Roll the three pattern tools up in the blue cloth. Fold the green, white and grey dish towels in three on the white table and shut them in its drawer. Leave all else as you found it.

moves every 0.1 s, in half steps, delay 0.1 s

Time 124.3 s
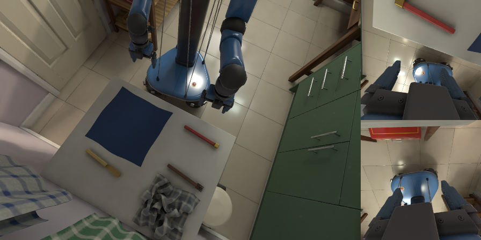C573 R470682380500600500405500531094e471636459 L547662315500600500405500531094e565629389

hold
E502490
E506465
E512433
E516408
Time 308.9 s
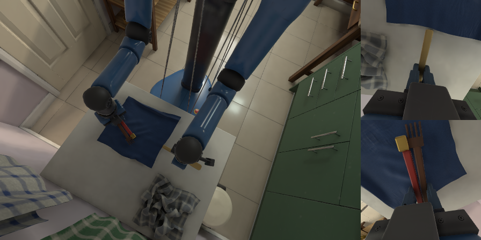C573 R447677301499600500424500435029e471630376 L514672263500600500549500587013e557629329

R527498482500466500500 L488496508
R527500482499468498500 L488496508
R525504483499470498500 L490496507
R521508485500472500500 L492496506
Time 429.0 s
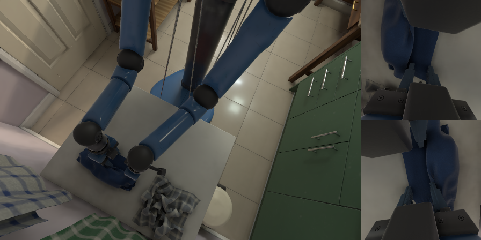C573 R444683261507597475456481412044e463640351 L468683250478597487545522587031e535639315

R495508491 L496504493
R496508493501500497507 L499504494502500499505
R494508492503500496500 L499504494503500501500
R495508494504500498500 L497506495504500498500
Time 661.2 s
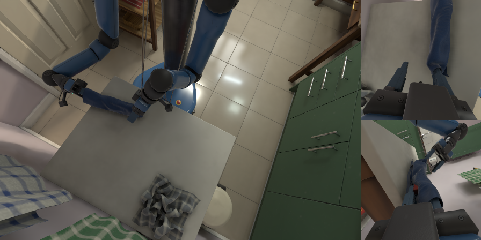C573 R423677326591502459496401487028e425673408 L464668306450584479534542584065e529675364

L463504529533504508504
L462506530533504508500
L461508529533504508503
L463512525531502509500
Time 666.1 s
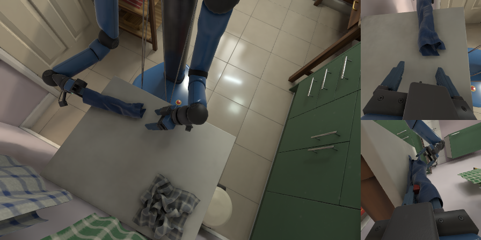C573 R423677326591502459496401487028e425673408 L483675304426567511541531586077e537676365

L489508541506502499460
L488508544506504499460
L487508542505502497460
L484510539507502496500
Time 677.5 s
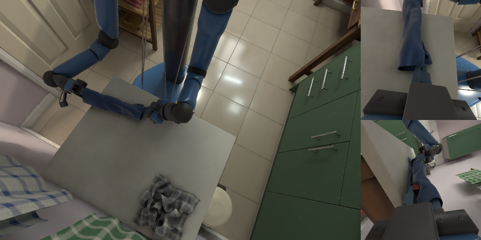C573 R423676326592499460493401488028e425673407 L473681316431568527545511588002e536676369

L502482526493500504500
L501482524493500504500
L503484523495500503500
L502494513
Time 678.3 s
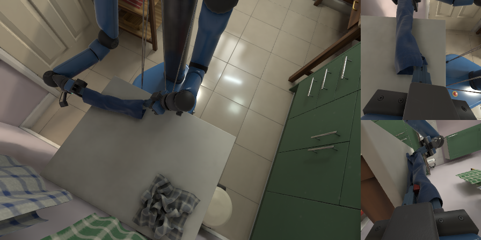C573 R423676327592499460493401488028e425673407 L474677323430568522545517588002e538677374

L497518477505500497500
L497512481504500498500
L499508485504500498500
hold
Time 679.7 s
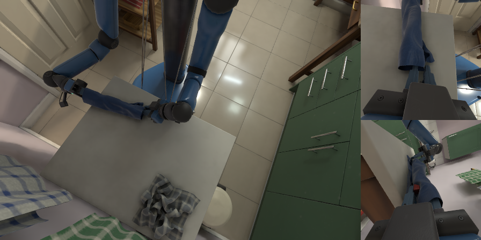C573 R423676326592499460493401488028e425673407 L473682316433569527545510589016e536676368

L522492496495500503505
L529490495493496504500
L527490496494490501507
L518492500497480495500
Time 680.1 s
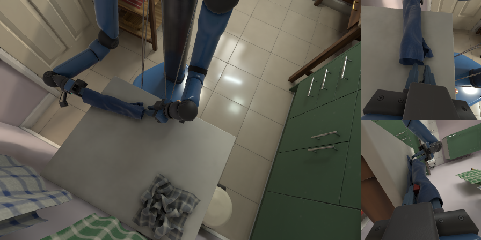C573 R423676326592499460493401488028e425673407 L477680315431568523544514589016e537676370

L506496504502472490506
L497498508504470487500
L496500509506470486500
L496500509506470486500
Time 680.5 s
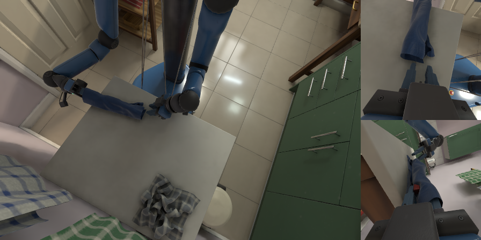C573 R423676326592499460493401488028e425673407 L479679316433574509525510596025e538677376

L496498511504470487504
L496498511504470487500
L496498511504470487500
L495498512506470486500
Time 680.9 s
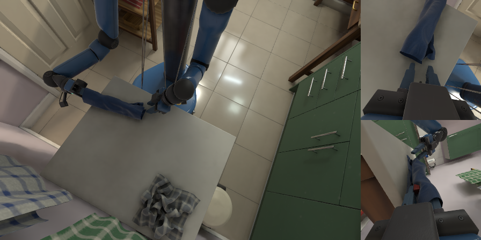C573 R423676326592499460493401488028e425673407 L478679318441581497502505600029e540677380

L497498513506470486505
L496498511504470485500
L495500512504470487500
L492498511504470494500
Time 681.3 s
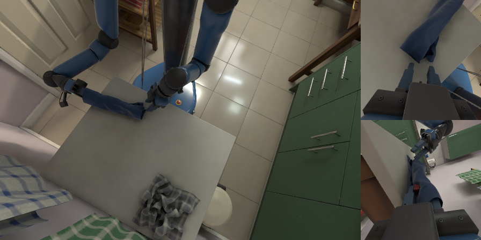C573 R423676326592499460493401488028e425673407 L478679321452587488479502598034e541677380

L491498509501468497500
L489498510502468499500
L488498508501468502500
L487498509501466502500
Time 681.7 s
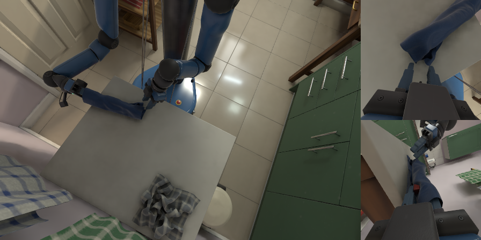C573 R423676326592499460493401488028e425673407 L475679323458588478456501590034e542677381

L487496509500466500500
L488496508500468500500
L488498508501468502500
L487498509501466502500
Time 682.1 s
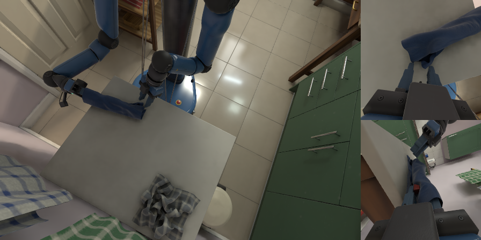C573 R423676326592499460493401488028e425673407 L473678325465588468434501575034e543677380

L487498511500466500500
L489498510502466499500
L489498510503468501500
L490498507500474500500
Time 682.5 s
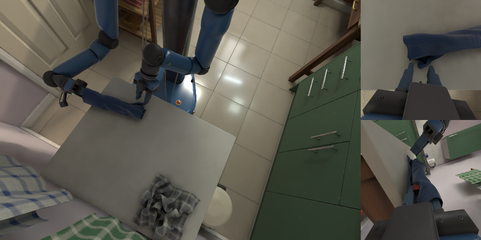C573 R423676326592499460493401488028e425673407 L470678327474588461417500555034e541677378

L494500505500482500500
hold
L500500500500498500500
hold
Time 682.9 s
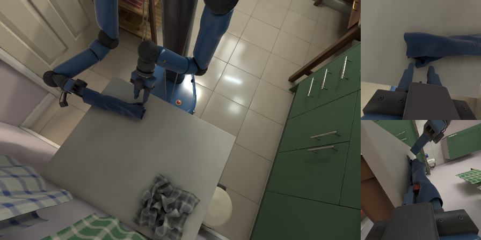C573 R423676326592499460493401488028e425673407 L469678328479588458411500545034e538677376

hold
L500502500502500499500
L498508496504500498500
L498512492504500498500
L497514490504500498500
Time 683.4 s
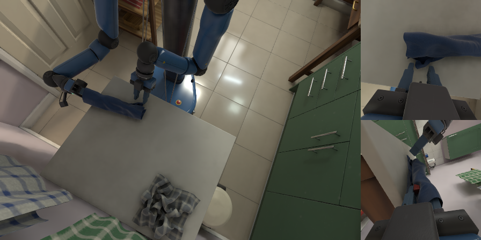C573 R423676326592499460493401488028e425673407 L468678327479589459411500545034e537677376

L496516491505500497500
L496516491505500497500
L496514493505500497500
L498510496
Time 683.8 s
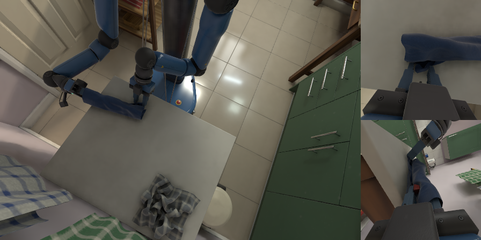C573 R423676326592499460493401488028e425673407 L468682325481591463411500545034e536677375

hold
hold
L500500500
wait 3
L500502500
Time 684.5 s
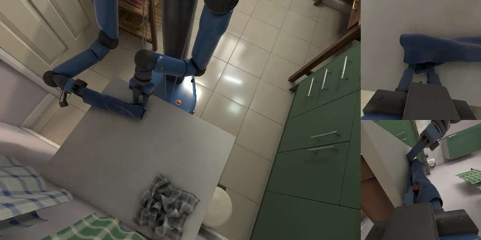C573 R423676326592499460493401488028e425673407 L467684324482591464411500545034e536677375

hold
L500500500500500500493
L502500499
hold
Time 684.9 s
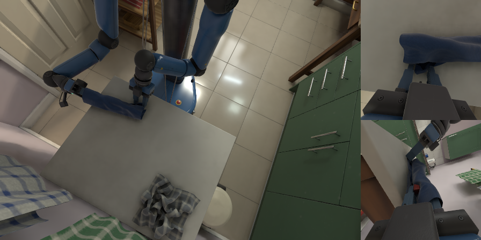C573 R423676326592499460493401488028e425673407 L467684324482591464411500545033e536677375

L500502500
L500502500500500500494
hold
hold
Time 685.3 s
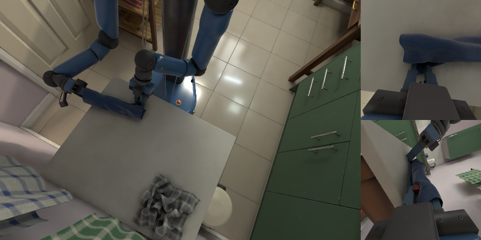C573 R423676327592499460493401488028e425673407 L467684324481591464411500545022e536677375

L502504499
L502502499500500500495
hold
L502504499500500500494
hold
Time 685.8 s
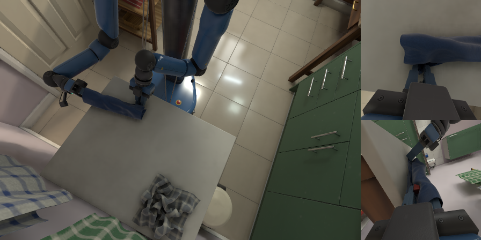C573 R423676327592499460493401488028e425673407 L468684324481591464411500545017e536677376

L502502499502500499496
hold
L502504499500500500495
L502504499500500500495
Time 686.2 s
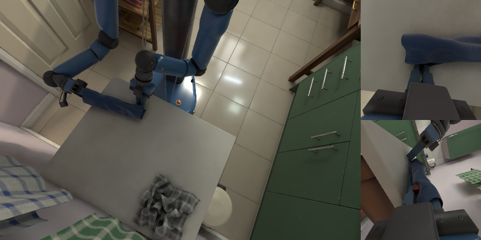C573 R423676326592499460493401488028e425673407 L468684324482592464411500545011e536677375

L502502499500500500495
hold
hold
hold
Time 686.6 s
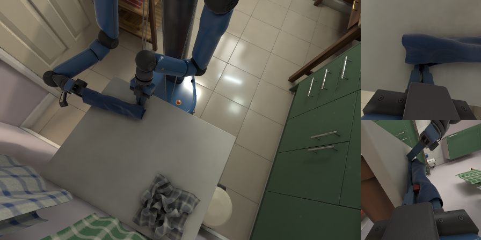C573 R423676327592499460493401488028e425673407 L468684324481591464411500545010e537677376

L500504500
hold
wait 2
L502496499
L504490498502502499500
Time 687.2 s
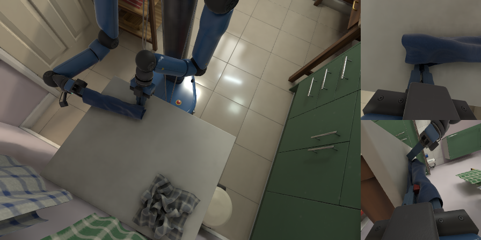C573 R423676327592499460493401488028e425673407 L468684324481591464411500545010e537677376

L504490498501514502500
L504492498503526505500
L503494496504530507500
L503496496502532508500
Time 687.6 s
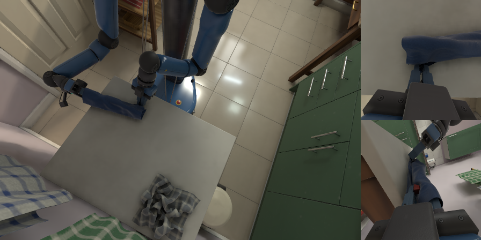C573 R423676326592499460493401488028e425673407 L469682324475591468418497557010e537677376

L504498496502532508500
L504498496504532507500
L505498497504534507500
L505498497504534507500
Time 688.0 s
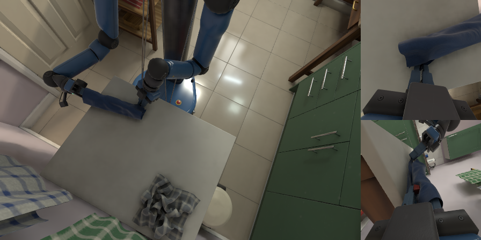C573 R423676326592499460493401488028e425673407 L470681323463590478435491575009e539677377

L504498496503532505500
L504498496501532506500
L505498497502532508500
L505498497501530511500
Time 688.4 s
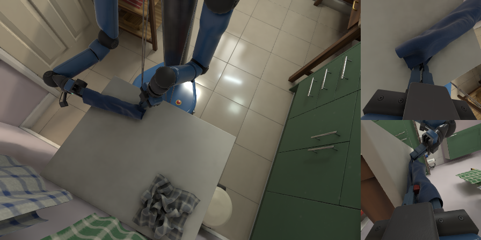C573 R423676326592499460493401488028e425673407 L470681322455588489454487588009e539677377

L503498496499530512500
L500500496497530513500
L500500496496530515500
L501500497496530515500
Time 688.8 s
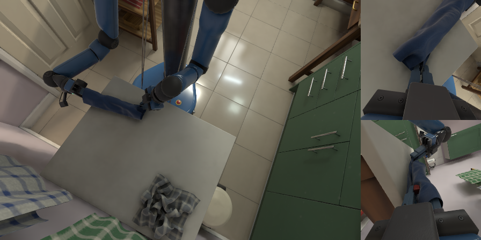C573 R423676326592499460493401488028e425673407 L471681321446584501477485596009e538677376

L501500497496530515500
L503500496496530515500
L503500496496530515500
L503498496497528513500
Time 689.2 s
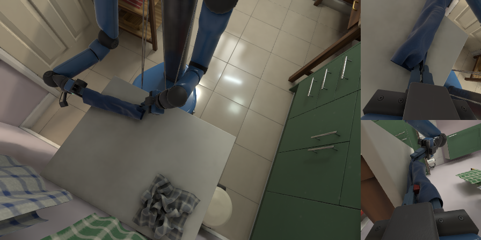C573 R423676326592499460493401488028e425673407 L471681320437576514505486599009e538677375

L501498497498522510500
L502500499497516508500
L500500500498508505500
hold
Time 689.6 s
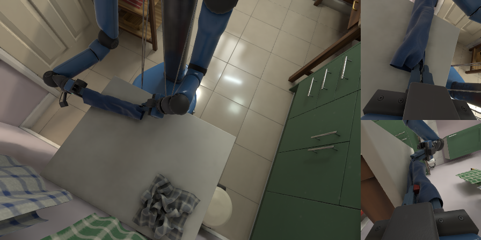C573 R423676326592499460493401488028e425673407 L472681320434572522521489597009e537677372

hold
L501500497500502500500
L501500493498504501500
L498500487496506502500
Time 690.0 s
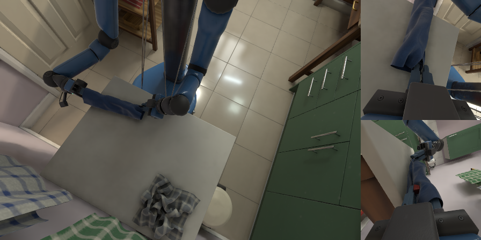C573 R423676326592499460493401488028e425673407 L472681319434571523523490597009e536677372

L497500486496508504500
L499500485496508504500
L498502483496508504500
L496500484494508505500
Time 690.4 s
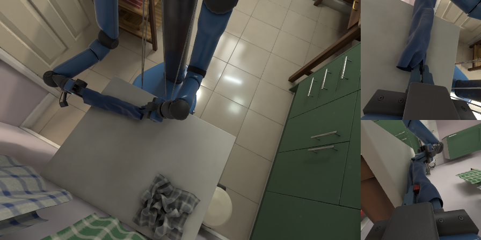C573 R423676326592499460493401488028e425673407 L471681316433570524528494596010e535676369

L496500484496506504500
L496500484496506502500
L496500484496506502500
L495500485496504502500
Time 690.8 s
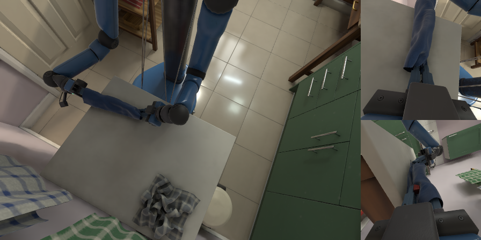C573 R423676326592499460493401488028e425673407 L470681312432569526534498594010e534676365

L495500485496504502500
L494498483495506503500
L496498484497506504500
L496500488499504503500
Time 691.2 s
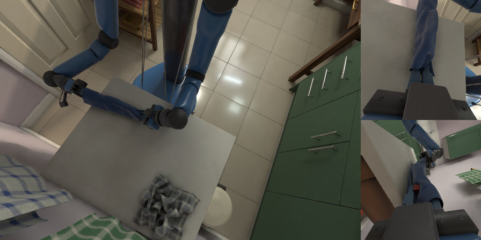C573 R423676326592499460493401488028e425673407 L469681309432568527538501593010e533675362

L497500490496502502500
hold
L500498500500500500500
hold
